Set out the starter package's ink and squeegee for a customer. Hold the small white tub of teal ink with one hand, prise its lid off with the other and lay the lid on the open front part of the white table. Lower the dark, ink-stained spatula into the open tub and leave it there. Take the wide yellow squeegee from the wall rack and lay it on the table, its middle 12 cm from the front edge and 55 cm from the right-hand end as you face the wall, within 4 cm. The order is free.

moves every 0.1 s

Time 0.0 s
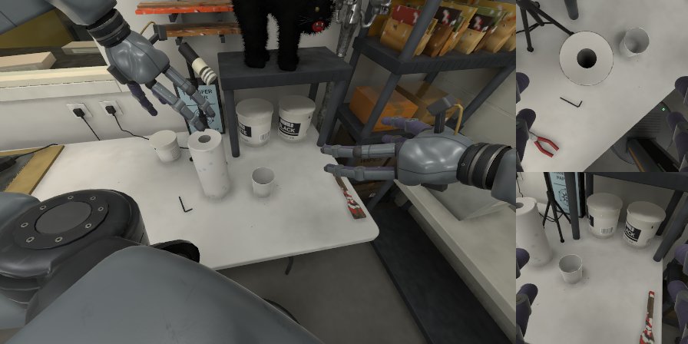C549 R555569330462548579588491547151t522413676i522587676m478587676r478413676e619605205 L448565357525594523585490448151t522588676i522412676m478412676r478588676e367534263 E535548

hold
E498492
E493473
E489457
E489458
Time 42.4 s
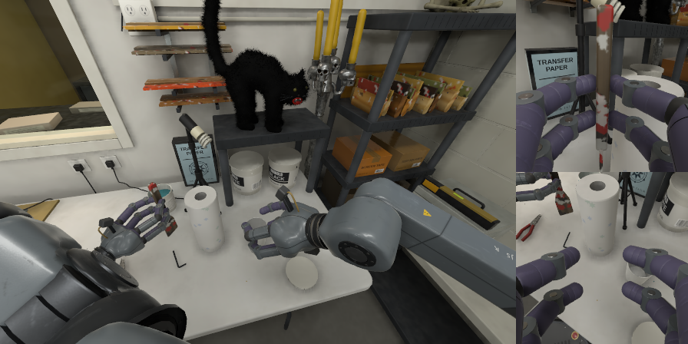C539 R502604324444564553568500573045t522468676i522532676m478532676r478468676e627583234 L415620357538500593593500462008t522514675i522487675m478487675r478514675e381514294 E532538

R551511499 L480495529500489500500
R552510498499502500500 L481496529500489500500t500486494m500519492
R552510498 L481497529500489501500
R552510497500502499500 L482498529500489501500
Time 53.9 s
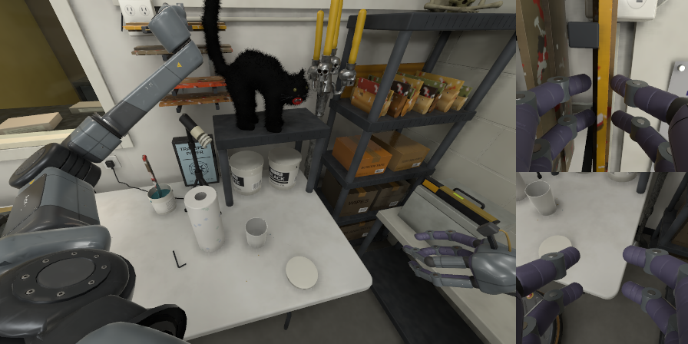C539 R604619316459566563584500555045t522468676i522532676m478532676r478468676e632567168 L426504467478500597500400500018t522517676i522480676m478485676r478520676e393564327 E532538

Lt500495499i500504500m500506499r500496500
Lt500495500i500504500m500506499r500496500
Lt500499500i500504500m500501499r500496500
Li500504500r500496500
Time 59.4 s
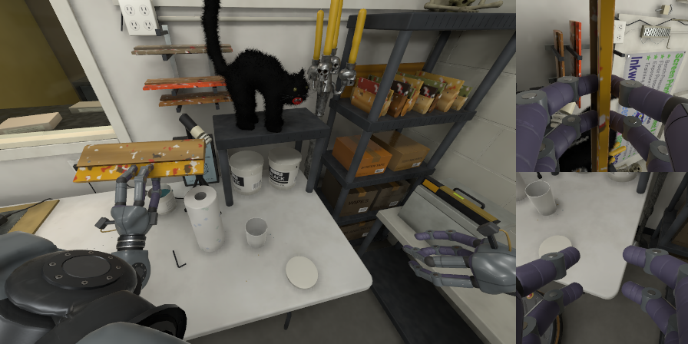C539 R604619316459566563584500555045t522468676i522532676m478532676r478468676e632567168 L416587355493456589503410456002t522511674i522490674m478490674r478511675e369526274 E532538

L497537461494517500500
L497538462493517501500e502501513
L500538463493517501500e500507516
L504539464492516502500e500513520
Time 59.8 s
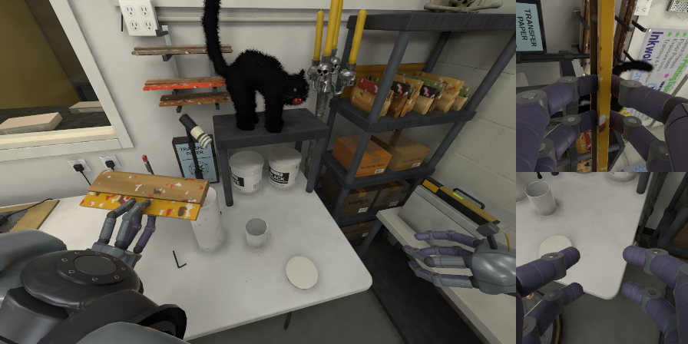C539 R604619316459566563584500555045t522468676i522532676m478532676r478468676e632567168 L416605338517467593494406468002t522511674i522490674m478490674r478511675e370526279 E532538

L509540466491514503500
L514540468489511503500
L520540472488508503500
L526540477487505504500
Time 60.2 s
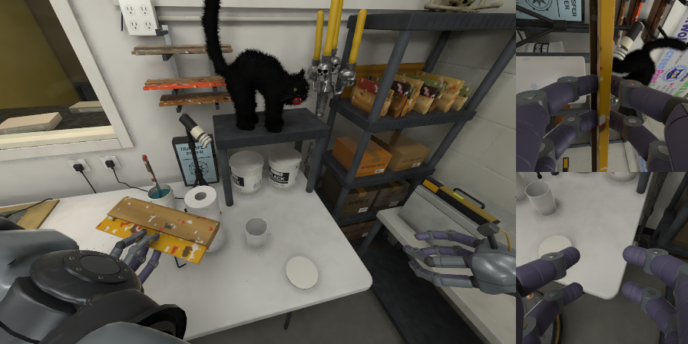C539 R604619315459566563584500555045t522468676i522532676m478532676r478468676e632567168 L423623325531485594495401486002t522511675i522490674m478490674r478511675e370534289 E532538

L533538482485502505500
L538535486485499505500e504530525
L541532491485495505500e505533527
L543530496484493505500e507537522
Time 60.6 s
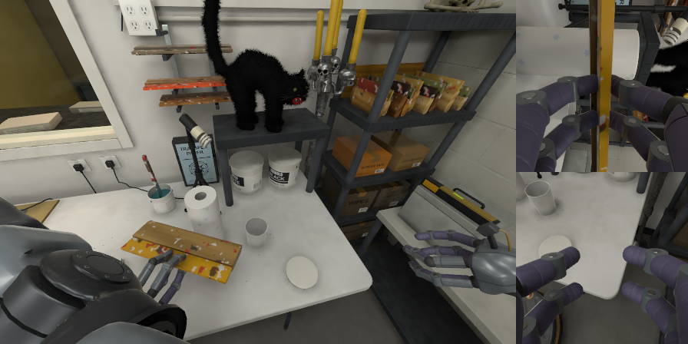C539 R604619315459566563584500555045t522468676i522532676m478532676r478468676e632567168 L439640320527511596503401511002t522511675i522490674m478490674r478511675e372548299 E532538

L543527499484492504500e508539520
L543526499484491504500
L543525499484491503500
L542525500484491502500
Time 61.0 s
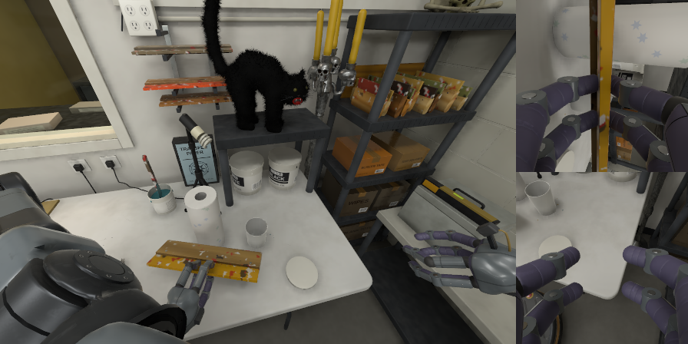C539 R604619315459566563584500555045t522468676i522532676m478532676r478468676e632567168 L458654320512536592505407536002t522511675i522490674m478490674r478511675e377567308 E532538

L537527499484492502500
L531530497483494501500
L519534494482496501500
L509534491483498501500
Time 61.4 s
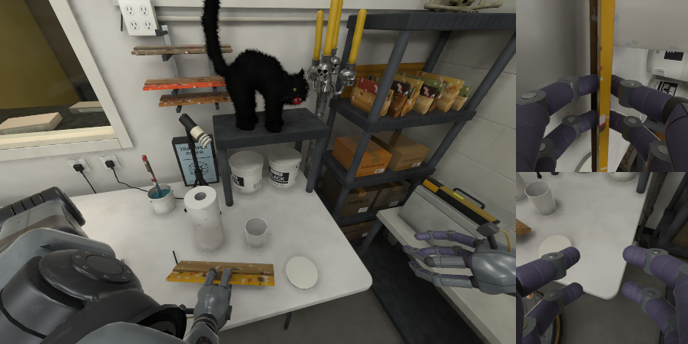C539 R604620315459566563584500555045t522468676i522532676m478532676r478468676e632567168 L469669318503560580503420560002t522511675i522490674m478490674r478511675e384582313 E532538

L503521493490500500500
hold
L500499500
hold
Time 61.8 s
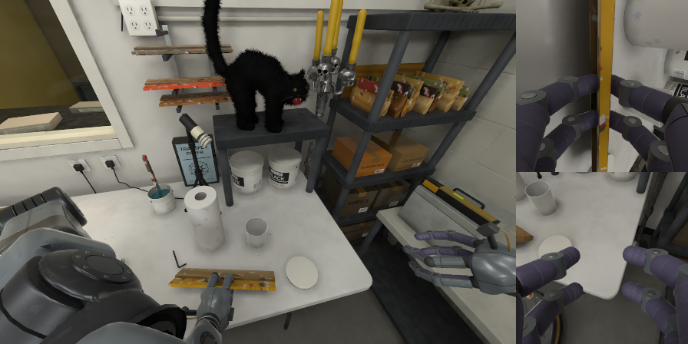C539 R604619315459566563584500555045t522468676i522532676m478532676r478468676e632567168 L470673317503565576503424565002t522511675i522490674m478490674r478511675e385583313 E532538

hold
hold
hold
L500498500
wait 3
L499507494501499500500t500468481i500545468m500544470r500454467
